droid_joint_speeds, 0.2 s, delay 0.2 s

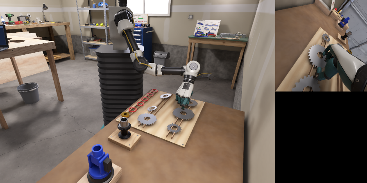R joints 21 32 70 -7 -103 106, 387 -578 819, 1 -2 -100, -52 -86 1, 30, tips 16 16 107, 16 79 108, 6 44 74, -10 41 66, -21 39 60. Torso joints 359. Base. Camera 138 -1354 1300, -2 90 -44, 100 2 0

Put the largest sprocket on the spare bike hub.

[-0.01, 0.00, 0.01, 0.00, 0.00, 0.00, 0.68, 0.000, 0.000, 0.000, 0.000, 0.000, 0.000, 0.000, 0.000, 0.000, 0.000, 0.000, 0.000, 0.000, 0.000, 0.000, 0.000, 0.000, 0.000, 0.00]
